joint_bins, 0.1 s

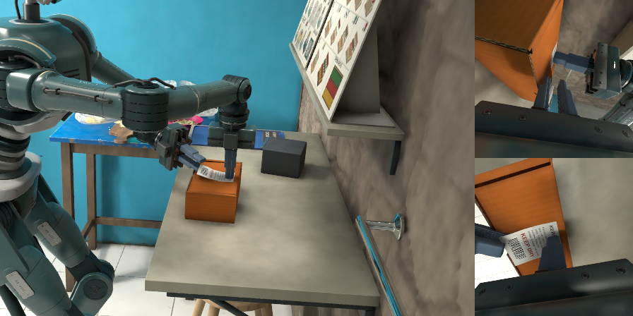R joints 91 30 -93 86 -89 87 -26, 513 -129 83, 1 0 -100, 99 -14 1, 0. L joints 53 28 -88 118 -20 -44 -13, 438 -92 90, 68 -71 -17, 12 -13 98, 14. Torso joints 385. Base. Camera 413 -1416 603, 8 93 -35, 100 -6 7

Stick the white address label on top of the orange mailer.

128 128 128 128 128 128 128 0 128 128 128 128 128 128 128 33 128 128 128 128
